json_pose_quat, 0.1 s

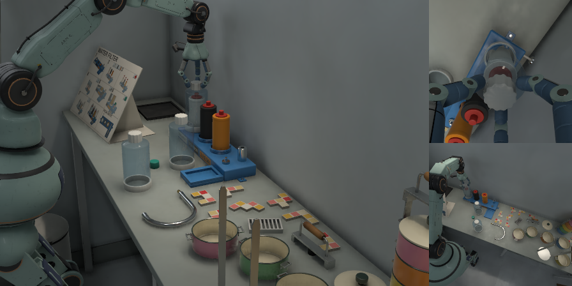R 595 166 219, 0 0 -100, 100 4 0, 43, tips 0 -30 146, 25 16 147, -25 15 147. Base. Camera -88 -1579 777, 37 85 -39, 92 -39 1
{"arm": {"position": [0.595, 0.166, 0.219], "rotation": [0.003, 0.694, 0.720, 0.001], "gripper": 0.043, "thumb": [0.000, -0.030, 0.146], "index": [0.025, 0.016, 0.147], "middle": [-0.025, 0.015, 0.147]}, "base": [0.000, 0.000, 0.000]}

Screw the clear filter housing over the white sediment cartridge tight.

{"arm": {"position": [0.595, 0.166, 0.220], "rotation": [0.002, 0.519, 0.855, -0.003], "gripper": 0.044, "thumb": [0.000, -0.030, 0.147], "middle": [-0.024, 0.015, 0.147]}}
